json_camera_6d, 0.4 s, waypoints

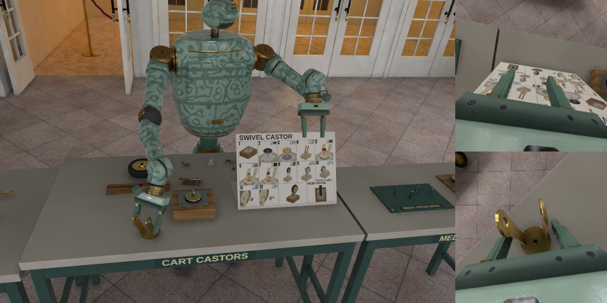R -284 260 1209, -24 97 5, -92 -25 29, 74. L 330 -65 1340, 0 100 1, -99 0 -12, 60. Base. Camera 902, 6 -86 -50
{"right": {"position": [-0.284, 0.260, 1.209], "rotation": [-0.292, -0.021, -0.956, -0.925, -0.249, 0.287], "gripper": 0.074}, "left": {"position": [0.330, -0.065, 1.340], "rotation": [0.122, 0.008, -0.992, -0.992, 0.003, -0.122], "gripper": 0.060}, "base": [0.000, 0.000, 0.000]}

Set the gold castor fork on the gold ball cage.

{"right": {"position": [-0.285, 0.265, 1.208], "rotation": [-0.291, -0.020, -0.956, -0.925, -0.250, 0.287], "gripper": 0.032}, "left": {"position": [0.330, -0.066, 1.341], "rotation": [0.122, 0.008, -0.992, -0.992, 0.003, -0.122], "gripper": 0.060}, "base": [0.000, 0.000, 0.000]}
